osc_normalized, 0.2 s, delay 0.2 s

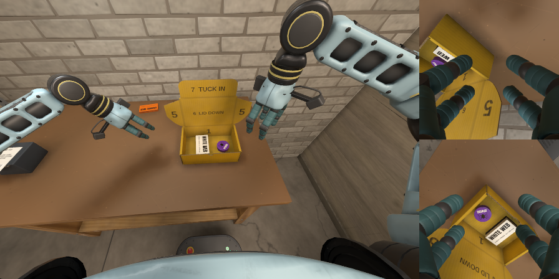R 399 -169 1129, -2 0 -100, -71 70 1, 53, tips 19 -33 131, 19 36 131, -19 38 131, -19 -36 131. L 490 213 1033, 19 -45 -87, 68 70 -21, 32, tips 19 24 131, 19 -24 131, -19 -24 131, -19 24 131. Base. Head -3 51. Camera 129 -4 1410, 63 -4 -78, -6 -100 0

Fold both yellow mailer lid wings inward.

[0.291, -0.017, -0.012, 0.014, -0.002, 0.313, 0.40, 0.000, 0.025, 0.000, 0.000, 0.000, 0.001, 0.000, -0.007, 0.000, 0.000, 0.000, 0.000, 0.140, -0.058, 0.037, -0.145, -0.152, -0.282, 0.43, 0.000, 0.000, 0.000, 0.000, 0.000, 0.000, 0.000, 0.000, 0.000, 0.000, 0.000, 0.000, 0.000, 0.000, 0.000, 0.000, 0.000]
